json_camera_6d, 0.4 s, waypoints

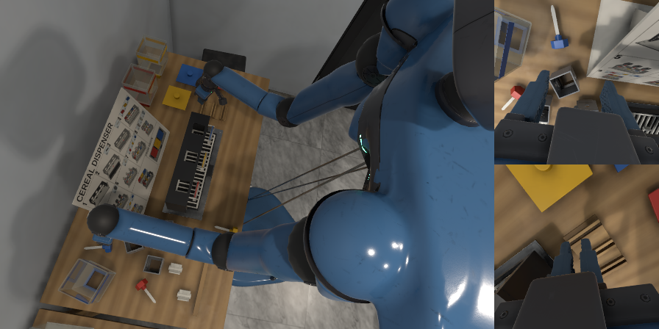R -188 -277 1254, -32 25 92, 58 -72 39, 14. L -422 202 917, -34 30 89, 21 -90 38, 70. Base. Camera 1179, 18 -35 -92
{"right": {"position": [-0.188, -0.277, 1.254], "rotation": [-0.754, -0.651, -0.084, 0.576, -0.718, 0.392], "gripper": 0.014}, "left": {"position": [-0.422, 0.202, 0.917], "rotation": [-0.918, -0.316, -0.240, 0.210, -0.899, 0.383], "gripper": 0.070}, "base": [0.000, 0.000, 0.000]}

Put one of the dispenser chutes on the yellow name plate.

{"right": {"position": [-0.189, -0.276, 1.254], "rotation": [-0.756, -0.649, -0.086, 0.574, -0.720, 0.390], "gripper": 0.014}, "left": {"position": [-0.402, 0.228, 0.947], "rotation": [-0.693, -0.719, 0.058, 0.681, -0.626, 0.380], "gripper": 0.070}, "base": [0.000, 0.000, 0.000]}
